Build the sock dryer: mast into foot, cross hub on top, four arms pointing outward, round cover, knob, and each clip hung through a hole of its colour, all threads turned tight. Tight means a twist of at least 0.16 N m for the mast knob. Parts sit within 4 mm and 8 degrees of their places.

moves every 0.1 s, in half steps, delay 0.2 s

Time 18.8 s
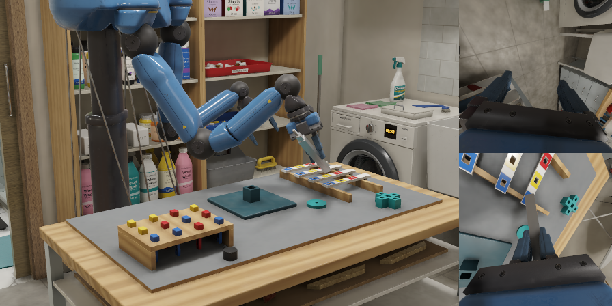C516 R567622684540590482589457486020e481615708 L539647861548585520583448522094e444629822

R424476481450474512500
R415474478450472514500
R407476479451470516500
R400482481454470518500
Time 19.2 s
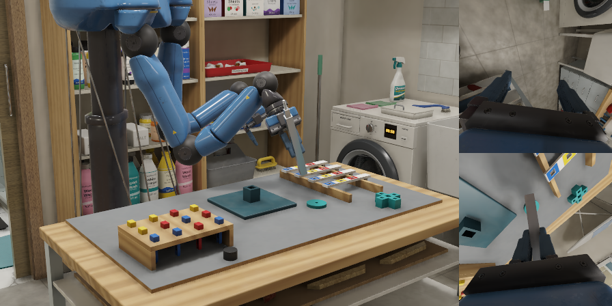C516 R553617681540583460592463515020e470622713 L539647861548585520583448522094e444629822

R397488481457470518500
R405500483464472516500
R420512485471478515500
R448518489479484511500
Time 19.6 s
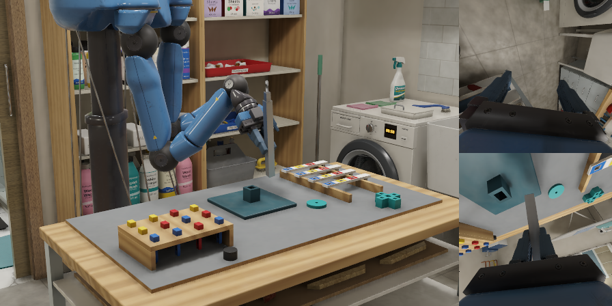C516 R529613676542570442587487548020e451628717 L539647861548585520583448522094e444629822

R473520495488490505500
R491514498
R500504500499500501500
R501500501
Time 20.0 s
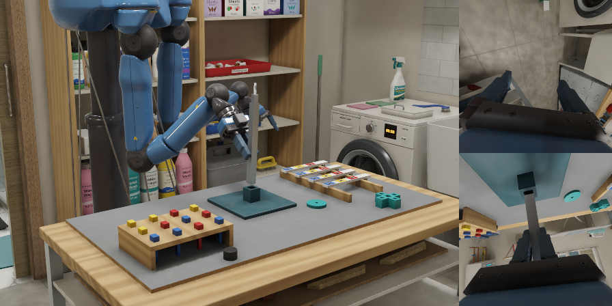C516 R519616674544565438582499558020e432629719 L539647861548585520583448522094e443629822

hold
hold
hold
hold
R500500500497500497500
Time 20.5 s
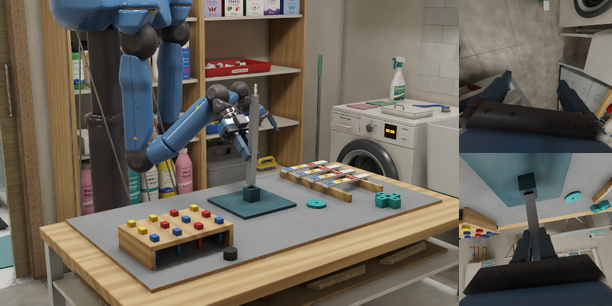C516 R519617674544565438582500558020e431629719 L539647861548585520583448522094e443629822

R499502499494498495500
R499504499494498495500
R497504500494500495500
R499506499
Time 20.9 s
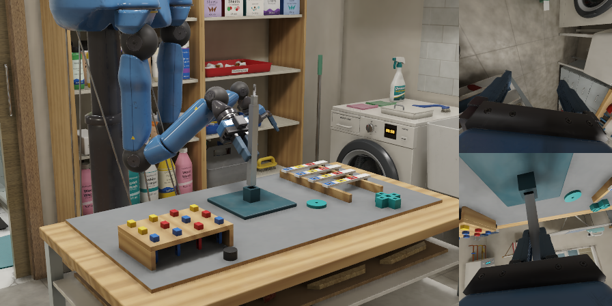C516 R519618674546562436581500558020e429629719 L539647861548585520583448522094e443629822

R500510500
R500512500
R500510500
R500506500
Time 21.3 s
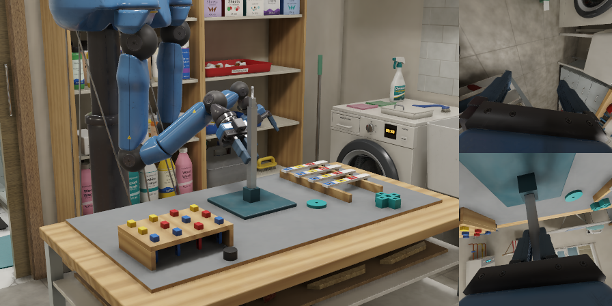C516 R519620674547560435581500558020e426629720 L539647861548585520583448522094e443629822

hold
hold
hold
R499506501
R499516501
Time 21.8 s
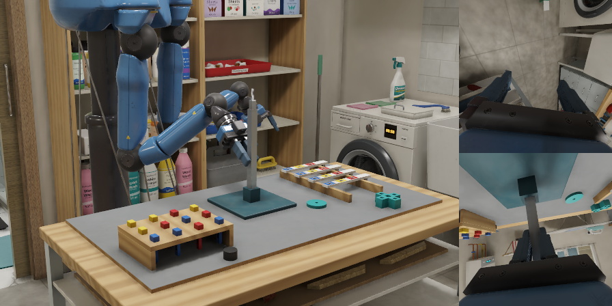C516 R519621674547560435581500558020e424629720 L539647861548585520583448522094e443629822

R499530499
R497536500
R499530501
R500520500499500501531
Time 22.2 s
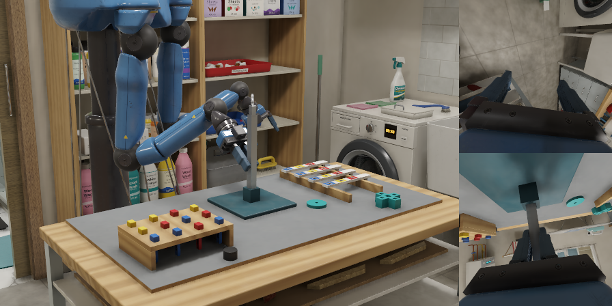C516 R519626674547560435581500558020e422628720 L539647861548585520583448522094e443629822

R500510500
R500506500
R500506500501500501500
hold
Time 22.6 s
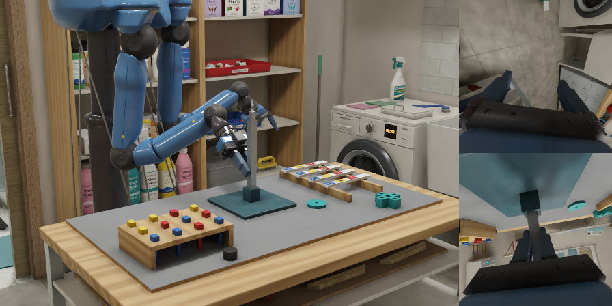C516 R519629674547559434581500558020e419628720 L539647861548585520583448522094e443629822

hold
hold
hold
hold
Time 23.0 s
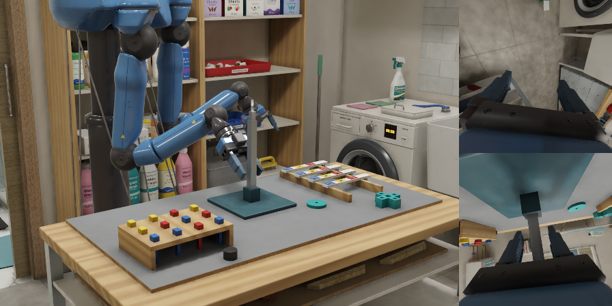C516 R519630674546560435581500558051e419628720 L539647861548585520583448522094e443629822

hold
hold
R493492507
R487482518
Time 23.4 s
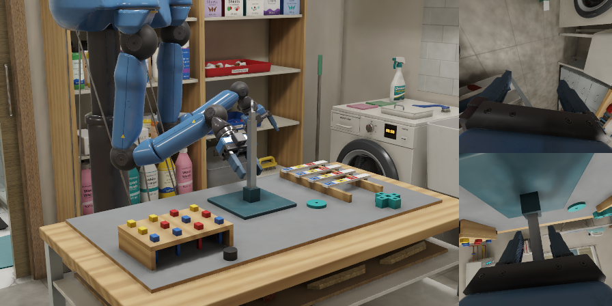C516 R519630674546560435581500558051e419628720 L539647861548585520583448522094e443629822

R478472531
R471466536500500500512
R472478529503500503500
R475496516503498508500
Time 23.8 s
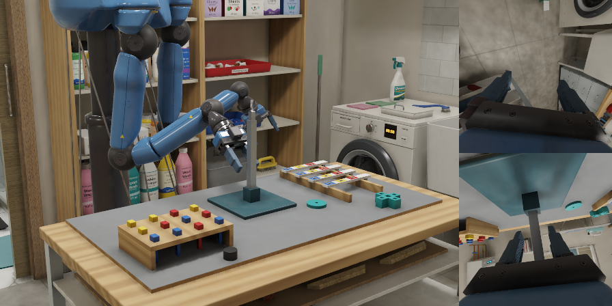C516 R515625679547560435581500558051e418628719 L539647861548585520583448522094e443629822

R469520496505496515500
R459540480509496524500
R451550459512496529500
R450552442512494532500
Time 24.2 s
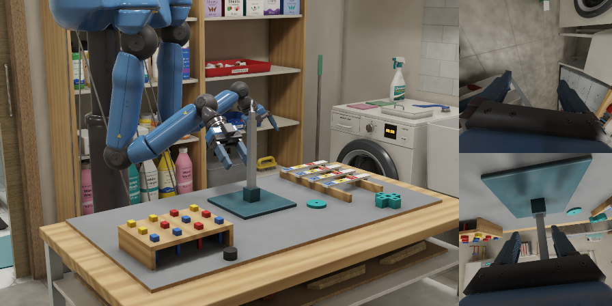C516 R508627681543566438580505560063e414627719 L539647861548585520583448522094e443629822

R459544423511490533500
R473532410509490529500
R487518400507490525500
R496504395507488522500
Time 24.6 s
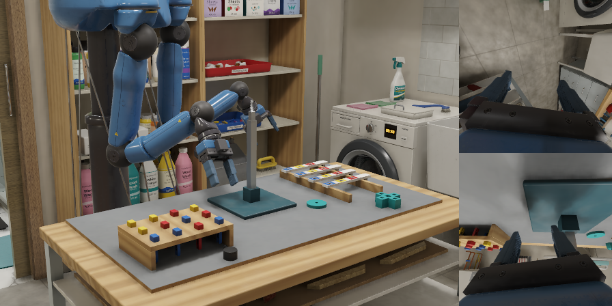C516 R499637666529579446573518566063e415627725 L539647861548585520583448522094e443629822

R505492395507488517500
R512486396507488514500
R517480400505488512500
R519476400505488510500
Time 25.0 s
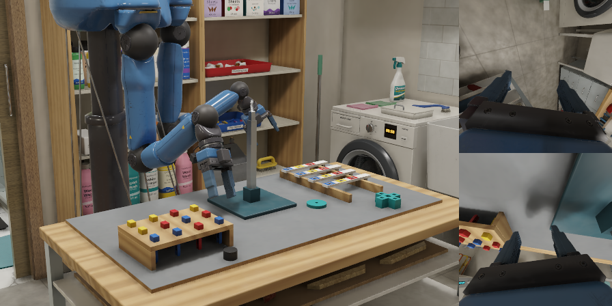C516 R498638644521586453564524573063e433629719 L539647861548585520583448522094e443629822

R521474401506486511500
R522474402508486509500
R522476402510484509500
R520478402512484511500
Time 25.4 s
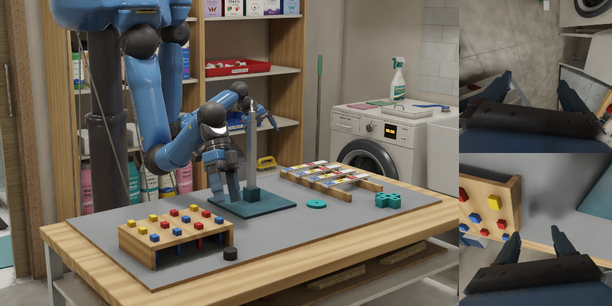C516 R502633624519589459555525580063e449626700 L539647861548585520583448522094e443629822

R515484401515482510500
R510492404518482513500
R502504413522482514500
R494518425524482516500
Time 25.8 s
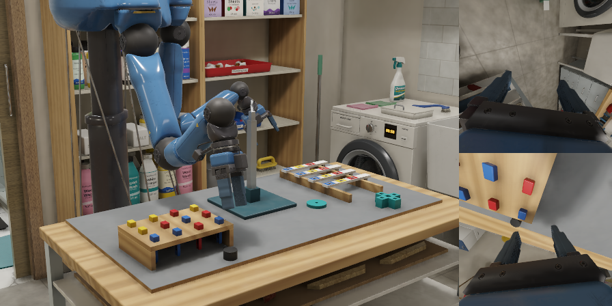C516 R507629600515595473540519589063e460615678 L539647861548585520583448522094e443629822

R488532444524484516500
R485540460519486514500
R486544477516490512500
R487544488510494509500
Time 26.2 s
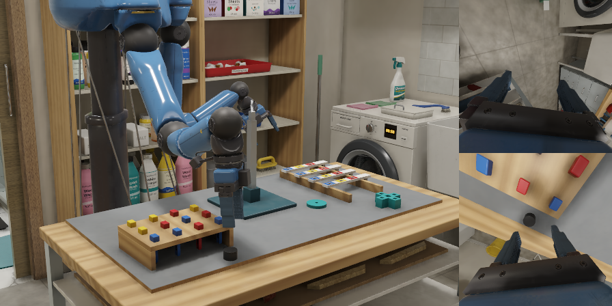C516 R505634585506600492527506596063e466599659 L539647861548585520583448522094e443629822

R491534495506496505500
R496522499
hold
R500502500499500501500
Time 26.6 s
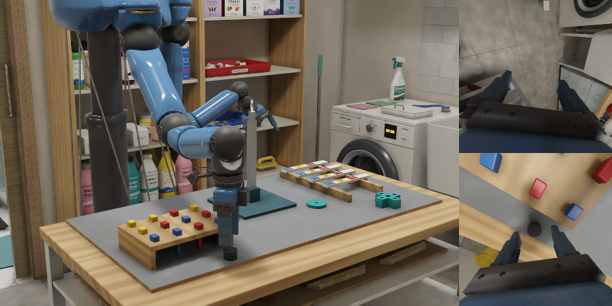C516 R503642582501600500522500598063e467593653 L539647861548585520583448522094e443629822

hold
hold
hold
R503508497
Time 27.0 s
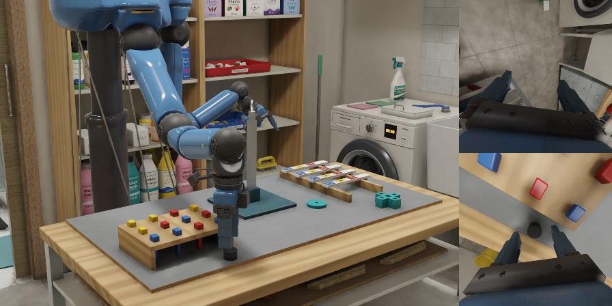C516 R503643582500600500522500598063e467593653 L539647861548585520583448522094e443629822

R504516496
R504524496
R504530496
R503528497
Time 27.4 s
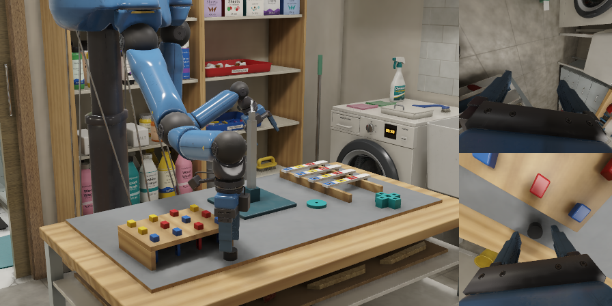C516 R503645581500600500522500598063e467592653 L539647861548585520583448522094e443629822

R500520500501500499460
R499512501501500499460
R500506500500500500460
R500502500500500500461
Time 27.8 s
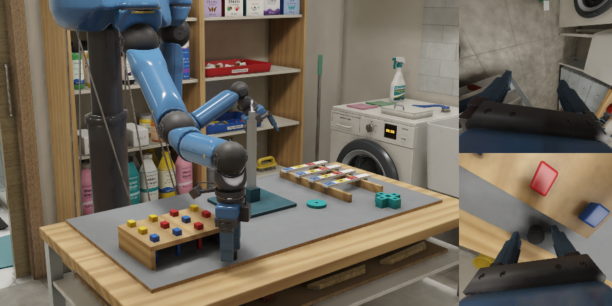C516 R504651581500600500522500598063e468591652 L539647861548585520583448522094e443629822

hold
hold
hold
hold
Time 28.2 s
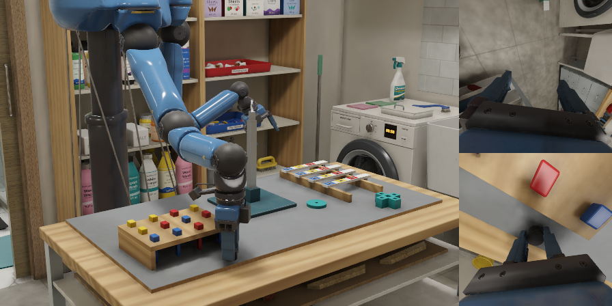C516 R504652581500600500522500598033e467591652 L539647861548585520583448522094e443629822

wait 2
R500488500 L510498495500502500500
R500476500 L522496485503504500500
R504464501497498500500 L542494471504510501500
R511458502 L561492458509516502500
R533460508497494497500 L576488447514524502500
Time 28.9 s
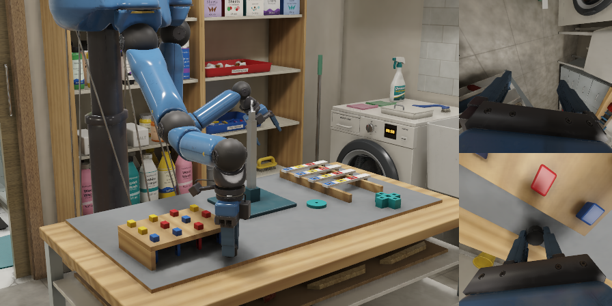C516 R504648581500600500522500598033e467591652 L543646859549585520583448519094e445629823

R557462511494490495500 L583486443517532502500
R577464515490488494500 L587486441519538503500
R590462516488486492500 L587488441523544504500
R596460518488482489500 L584488441526548504500
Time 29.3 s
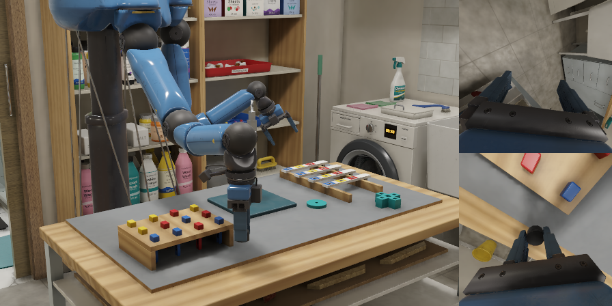C516 R513639583503600496516504599033e470591654 L559644847551584519586449496094e457629826

R595458520487480488500 L580486443526548504500
R592460520485482490500 L577486443526548504500
R592460517487484491500 L577486446526550504500
R585464516491488492500 L576488447526550504500
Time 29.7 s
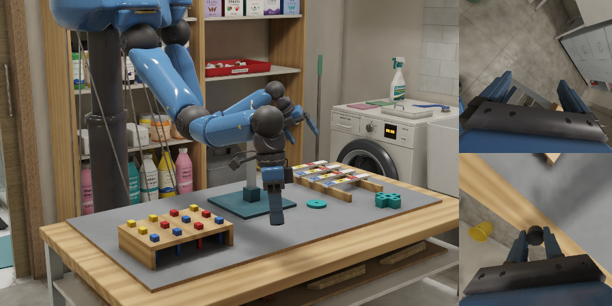C516 R534631587511598487504513599033e479588657 L578641834554582517579457457094e472627825

R572470515494490495500 L575488446524550503500
R552478511 L576488444524550503500
R530486505499498499500 L579488444526548504500
R513494503 L581486441526546504500
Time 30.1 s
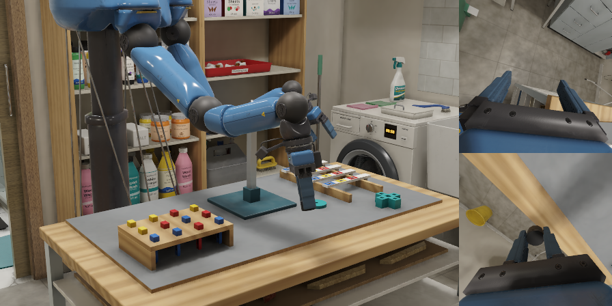C516 R549624590517597482496519598033e487582659 L593639823557582512561469427094e486622822

L581486438523546504500
L583486440521542503500
L583486443517534502500
L576486447514526502500
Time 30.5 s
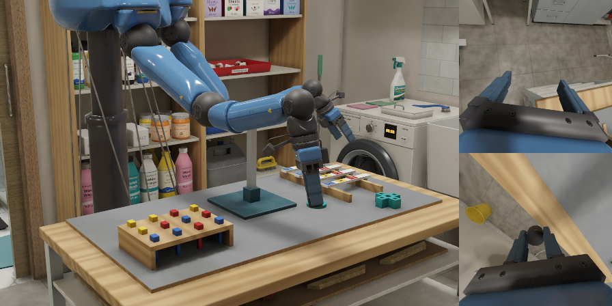C516 R554623591518597481495520598033e490579659 L611637810557582507531487406094e502613817

L565488454510520501500
L546492466506512500500
L529494480
L512496492500502500500
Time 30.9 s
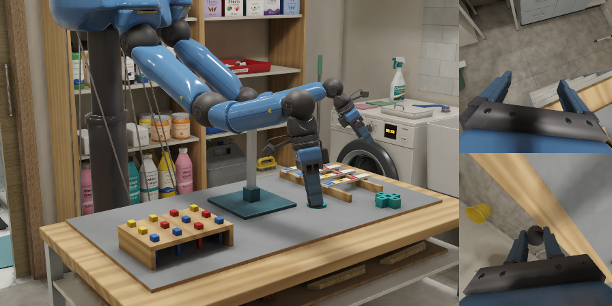C516 R554623591518597482495520598033e490579659 L629634797557582504508500400094e517600811

L503498500
hold
hold
hold
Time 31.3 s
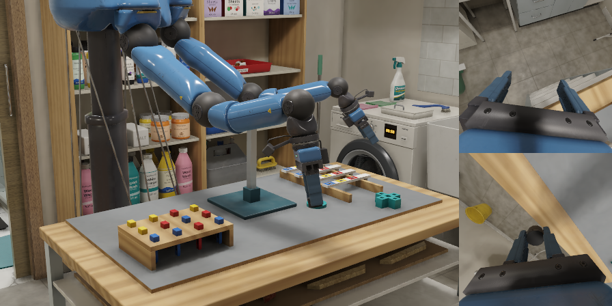C516 R554623591518597482495519598033e490579659 L632634795557582504507500400094e521595810

hold
B501501498
B501506492
R500498500 B502512483
B503519473
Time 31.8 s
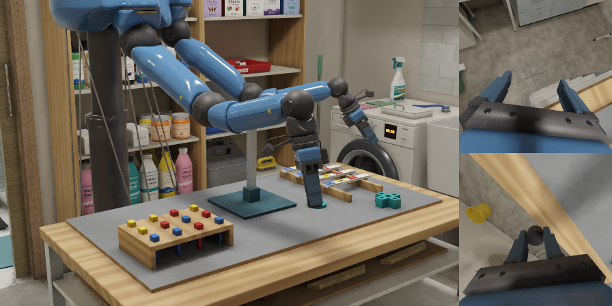C516 R553623590517597482496519598033e489579659 L632634795557582504506500400094e521595810

R499494504499500499500 B505525464
B506530455
R500498503 B507535448
B508539441
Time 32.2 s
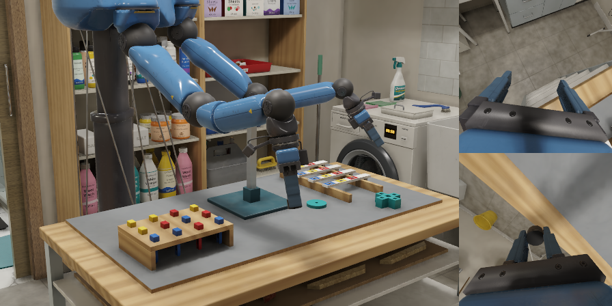C516 R539623588516597480505520598033e483580662 L636633784557582499497500400094e526595809

B510543435
B511547430
B511550426
B512551423
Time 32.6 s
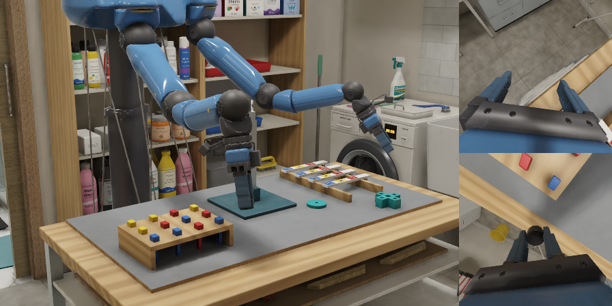C516 R513623586513597477521520596033e469580669 L641633764556582490481500402094e537595807

B513552421
B513553420
B512553420
B512552421
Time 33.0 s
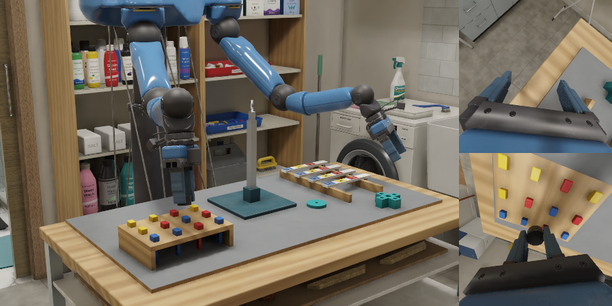C516 R472622593506597475545520587033e452580682 L642633731551582475456500410094e551595800

B512551423
B511549427
B510546432
B509542438
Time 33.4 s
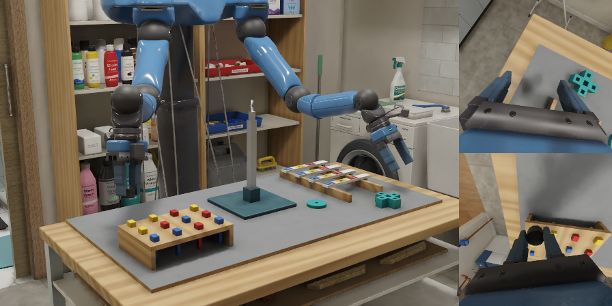C516 R437622608500597474565520574033e439580699 L635634702544582464436500423094e564595790

B508537443
B507532450
B505527458
B504522467
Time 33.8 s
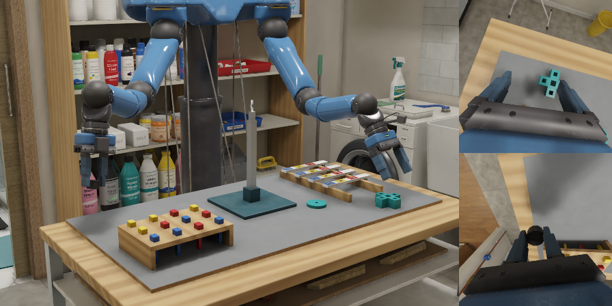C516 R413622625495597474577520560033e432580715 L625634680536582456423500436094e572595780

B503517476
B502510485
B500504494
hold
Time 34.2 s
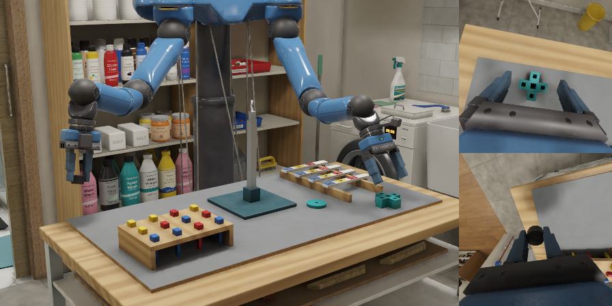C516 R402622635493597475582520553033e429580724 L619634670532582453417500444094e575595774

hold
hold
hold
hold
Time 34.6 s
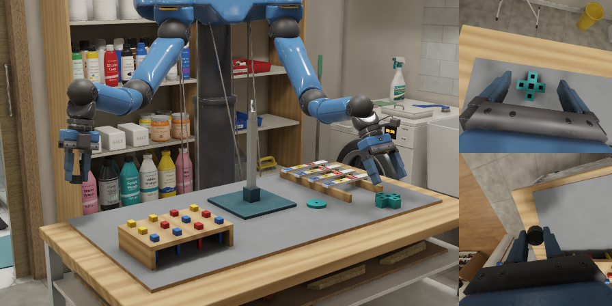C516 R401623635493597475583520553033e429580725 L618634670532582453417500444094e575595773

L503508503
L504514504
L506522505
L506524505
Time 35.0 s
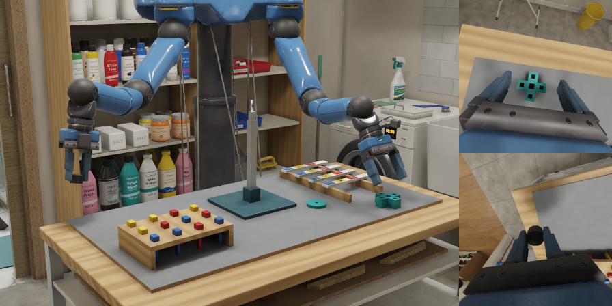C516 R402622635493597475583520553033e429580725 L618635670532582453417500444094e575596773

L504520504
L503512503
L501506501
hold
